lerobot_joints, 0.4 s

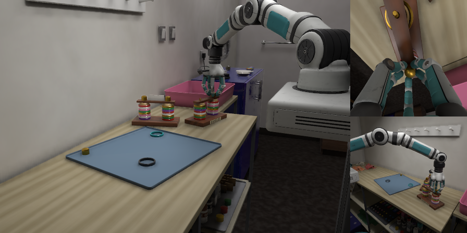R joints 46 63 50 0 67 33, 559 -519 135, 0 0 -100, 19 -98 0, 29, tips 0 -19 147, 20 -7 147, 16 18 147, -15 20 146, -19 -7 146. Torso joints 741. Base. Camera 36 965 443, 43 -86 -27, -89 -45 0
{"j1.pos": 46.1, "j2.pos": 63.1, "j3.pos": 50.4, "j4.pos": -0.1, "j5.pos": 66.6, "j6.pos": 33.2, "grip.pos": 19, "thumb_x.pos": 0.0, "thumb_y.pos": -19.2, "thumb_z.pos": 146.6, "index_x.pos": 20.5, "index_y.pos": -7.1, "index_z.pos": 146.6, "middle_x.pos": 15.7, "middle_y.pos": 17.7, "middle_z.pos": 147.1, "ring_x.pos": -15.0, "ring_y.pos": 20.1, "ring_z.pos": 146.1, "little_x.pos": -19.4, "little_y.pos": -6.6, "little_z.pos": 146.2, "t1.pos": 740.7, "forward.pos": 0.0, "left.pos": 0.0, "turn_left.pos": 0.0}

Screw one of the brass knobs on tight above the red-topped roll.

{"j1.pos": 46.1, "j2.pos": 63.4, "j3.pos": 50.3, "j4.pos": 0.0, "j5.pos": 66.4, "j6.pos": 39.9, "grip.pos": 8, "thumb_x.pos": 0.0, "thumb_y.pos": -10.8, "thumb_z.pos": 142.7, "index_x.pos": 9.3, "index_y.pos": -3.3, "index_z.pos": 141.4, "middle_x.pos": 6.0, "middle_y.pos": 8.8, "middle_z.pos": 141.4, "ring_x.pos": -8.3, "ring_y.pos": 12.2, "ring_z.pos": 142.1, "little_x.pos": -9.0, "little_y.pos": -3.1, "little_z.pos": 141.4, "t1.pos": 740.7, "forward.pos": 0.0, "left.pos": 0.0, "turn_left.pos": 0.0}
